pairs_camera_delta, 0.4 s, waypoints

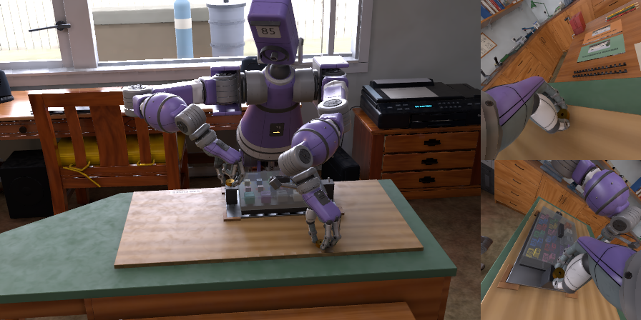R -32 63 1546, 3 91 42, 97 8 -23, 18, tips 14 29 124, 23 62 125, 6 62 125, -10 43 56. L 211 213 1348, 2 91 42, -70 -28 66, 19, tips 15 -27 125, 24 -60 126, 6 -63 126, -10 -40 66. Base. Camera 1633, -2 -91 -41

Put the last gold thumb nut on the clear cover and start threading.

R: position x=+0 y=+0 z=+0 rotation rx=-0.4 ry=+0.3 rz=+0.4 grip=-14 thumb thumb_x=+1 thumb_y=+14 thumb_z=-4 index index_x=-1 index_y=-9 index_z=-3 middle middle_x=-1 middle_y=-6 middle_z=-3 ring ring_x=+0 ring_y=+0 ring_z=+0 | L: position x=+0 y=-5 z=+2 rotation rx=-0.2 ry=+0.3 rz=+0.3 grip=-17 thumb thumb_x=+2 thumb_y=-16 thumb_z=-5 index index_x=-2 index_y=+9 index_z=-3 middle middle_x=+0 middle_y=+7 middle_z=-3 ring ring_x=+0 ring_y=+0 ring_z=-5 | base forward=+0 left=+0 turn_left=+0.0
